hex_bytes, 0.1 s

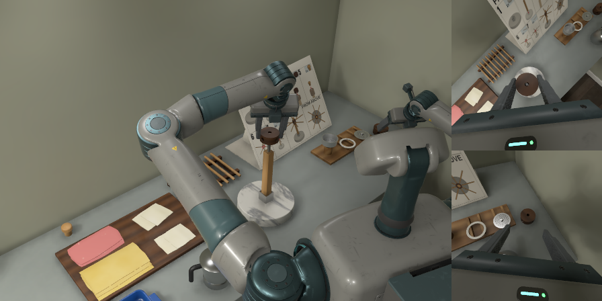R 623 1067 1518, -8 79 61, 99 1 12, 90. L 125 859 1191, -2 93 37, 100 1 4, 57. Base. Camera 1156, 0 61 79, 100 1 0

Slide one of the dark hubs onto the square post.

8008008008008008004BB7FB808804800800800A2D800800800
